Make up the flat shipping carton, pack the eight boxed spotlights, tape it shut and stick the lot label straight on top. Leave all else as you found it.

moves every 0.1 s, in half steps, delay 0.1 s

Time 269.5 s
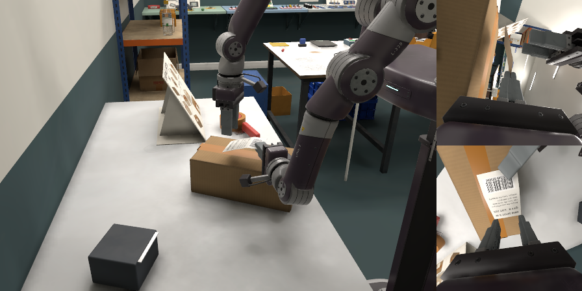C525 R508608503500600500464500407040e549496516 L528615493476500597500400500000e567551438

hold
hold
hold
R500530506 L501524502493500498500
R501560510 L503548503486500496500
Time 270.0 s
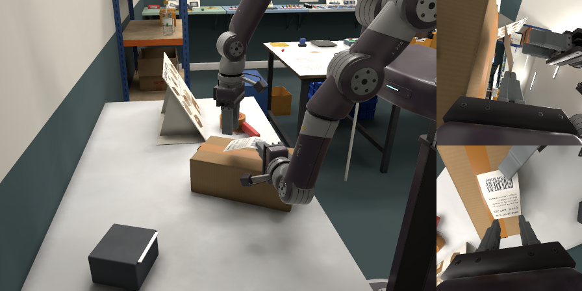C525 R509608503500600500464500407040e550496516 L528614493476500597500400500000e567551438

R502566511 L503550503485500495500
R501558510 L501542502486500496500
R502546506 L503530500487500498500
R504536502 L503520500
R503528500 L503508500496500498500
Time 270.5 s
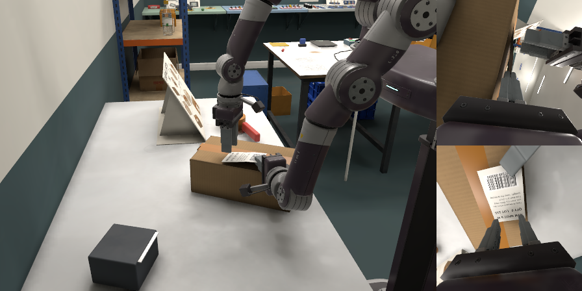C525 R508623506500600500464500407040e545508516 L528626494477512596497401512000e567556439

R503526500
R501524502
R500522500 L501498502500500500516
R503514500 L501494502
R501512502 L503496500
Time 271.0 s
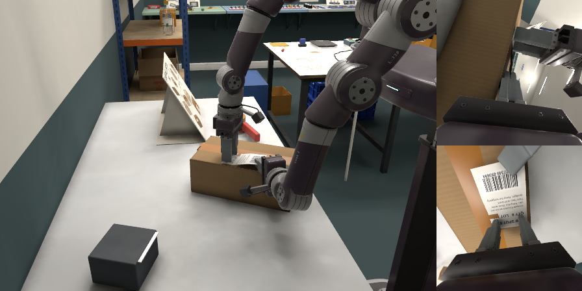C525 R508630506500600500464500407040e543513515 L528627494477513596496401513007e567556439

L503500500
L503498495
L509498474
R501510502 L514498449
R503506500 L516490436
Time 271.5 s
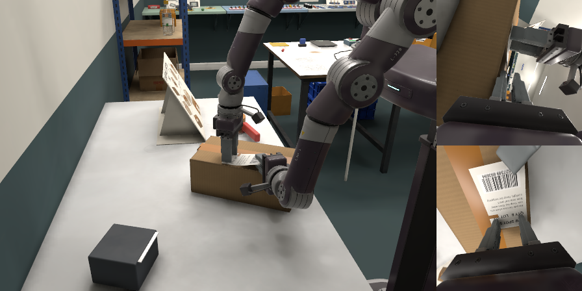C525 R508630506500600500464500407040e543514515 L529626492477514596496401513016e567554437

R503498500 L516478436
R506486500 L516464433
R511476498 L518454435
R536482487 L516466460
R558498479 L508486488
